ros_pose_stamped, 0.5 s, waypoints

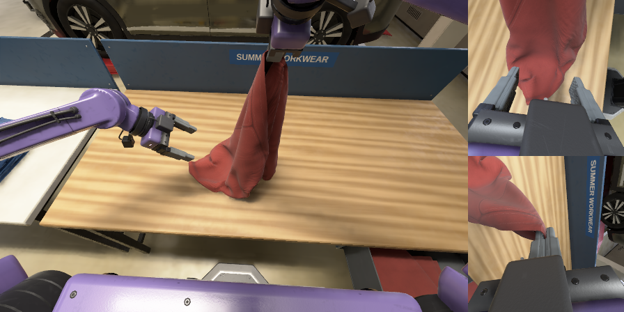R 511 -57 1287, 58 3 -81, 81 0 58, 4. L 458 148 1057, 18 -67 -72, -98 -6 -19, 80. Base. Head 3 54. Camera 123 4 1471, 58 3 -81, 5 -100 0
right_pose: {position: {x: 0.5105, y: -0.0575, z: 1.2872}, orientation: {x: 0.669, y: 0.678, z: 0.224, w: 0.206}}
right_gripper: {position: 0.0038}
left_pose: {position: {x: 0.4575, y: 0.1476, z: 1.0574}, orientation: {x: 0.653, y: -0.660, z: 0.323, w: 0.183}}
left_gripper: {position: 0.0803}
base: {forward: 0.0000, left: 0.0000, turn_left: 0.000}
head: {pan: 0.050, tilt: 0.949}

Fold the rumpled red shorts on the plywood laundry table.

right_pose: {position: {x: 0.5100, y: -0.0575, z: 1.2879}, orientation: {x: 0.669, y: 0.678, z: 0.224, w: 0.207}}
right_gripper: {position: 0.0014}
left_pose: {position: {x: 0.4573, y: 0.1477, z: 1.0575}, orientation: {x: 0.653, y: -0.660, z: 0.323, w: 0.183}}
base: {forward: -0.0001, left: 0.0000, turn_left: -0.001}
